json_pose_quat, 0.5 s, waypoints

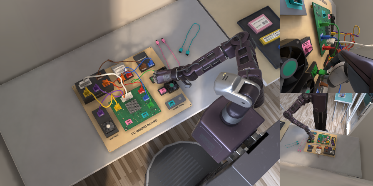R 470 -97 52, 69 -8 -72, 17 98 6, 2, tips 11 29 104, 13 51 105, 6 37 55, -8 35 49, -18 34 45. Base. Camera -14 502 1583, 28 -29 -92, -66 -75 3
{"arm": {"position": [0.470, -0.097, 0.052], "rotation": [0.377, 0.092, 0.922, -0.004], "gripper": 0.002, "thumb": [0.011, 0.029, 0.104], "index": [0.013, 0.051, 0.105], "middle": [0.006, 0.037, 0.055], "ring": [-0.008, 0.035, 0.049], "little": [-0.018, 0.034, 0.045]}, "base": [0.000, 0.000, 0.000]}

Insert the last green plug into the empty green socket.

{"arm": {"position": [0.458, -0.096, 0.113], "gripper": 0.018, "thumb": [0.013, 0.017, 0.104], "index": [0.013, 0.061, 0.106], "middle": [0.005, 0.036, 0.061], "ring": [-0.008, 0.034, 0.055], "little": [-0.018, 0.033, 0.048]}}
